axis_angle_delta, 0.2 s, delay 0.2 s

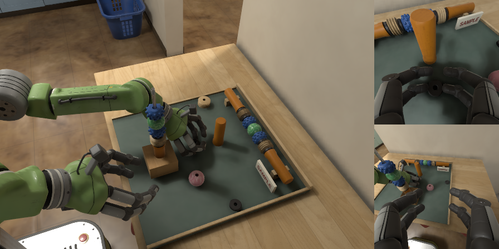R 418 -163 228, 78 15 -60, 19 -98 0, 53, tips 18 -34 146, 18 34 147, -18 34 147, -18 -34 147. L 634 21 26, 63 -30 -72, -43 -90 0, 17, tips 18 19 129, 18 -14 129, -18 -23 130, -18 19 130. Base. Camera 402 -460 731, 23 61 -76, 94 -35 1

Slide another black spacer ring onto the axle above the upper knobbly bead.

right position: 0.0 0.0 0.0; gripper: 5.3; thumb: 0.0 0.0 0.0; index: 0.0 0.0 0.0; middle: 0.0 0.0 0.0; ring: 0.0 0.0 0.0
left position: -0.4 0.8 3.2; rotation: 0.11 0.43 -0.89 0.6; gripper: 1.7; thumb: 0.0 0.0 0.0; index: 0.0 0.0 0.0; middle: 0.0 0.6 -0.2; ring: 0.0 -0.4 -0.2
